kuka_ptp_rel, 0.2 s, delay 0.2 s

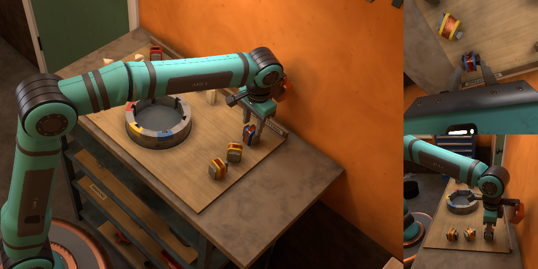R joints 5 11 89 0 80 -15, 768 -67 89, 0 0 -100, -17 99 0, 44. Camera 119 -855 1197, 34 56 -76, 88 -47 5

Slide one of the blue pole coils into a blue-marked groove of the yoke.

PTP_REL {A1 -0.02, A2 0.02, A3 0.09, A4 0.00, A5 -0.07, A6 0.27}
